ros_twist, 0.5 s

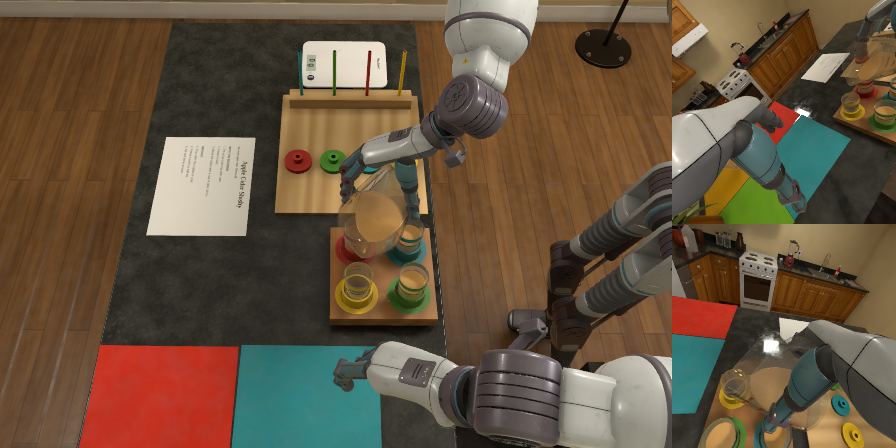R 654 264 216, 6 27 -96, 97 -23 0, 104, tips 21 -10 153, 30 115 155, 6 113 155. L 598 639 296, -1 -1 -100, -95 32 0, 119, tips 21 14 152, 30 -130 154, 6 -130 154. Base. Camera 660 901 1125, 6 -54 -84, -99 -12 1

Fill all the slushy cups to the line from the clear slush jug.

right_twist: {linear: {x: 0.000, y: -0.001, z: -0.003}, angular: {x: -0.12, y: 0.03, z: 0.00}}
right_gripper: {position: 0.089}
right_thumb: {thumb_x: 0.000, thumb_y: 0.000, thumb_z: 0.000}
right_index: {index_x: 0.000, index_y: 0.000, index_z: 0.000}
right_middle: {middle_x: 0.000, middle_y: 0.000, middle_z: 0.000}
left_twist: {linear: {x: 0.000, y: 0.000, z: 0.000}, angular: {x: 0.00, y: 0.00, z: 0.00}}
left_gripper: {position: 0.119}
left_thumb: {thumb_x: 0.000, thumb_y: 0.000, thumb_z: 0.000}
left_index: {index_x: 0.000, index_y: 0.000, index_z: 0.000}
left_middle: {middle_x: 0.000, middle_y: 0.000, middle_z: 0.000}
cmd_vel: {linear: {x: 0.000, y: 0.000}, angular: {z: 0.000}}
